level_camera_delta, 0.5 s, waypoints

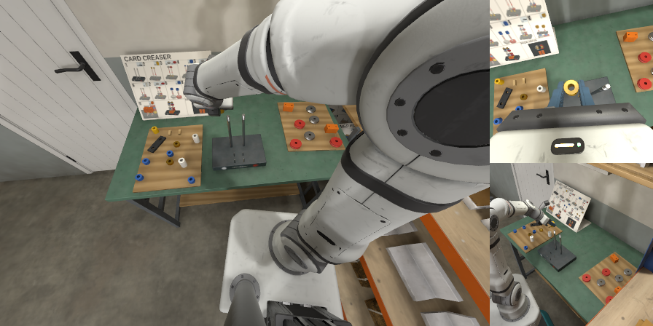R -89 386 475, 2 77 64, 100 -1 -3, 27. Base. Camera 646, 0 85 53, 100 0 0

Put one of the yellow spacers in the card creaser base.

R571503502500500500473 B500500500
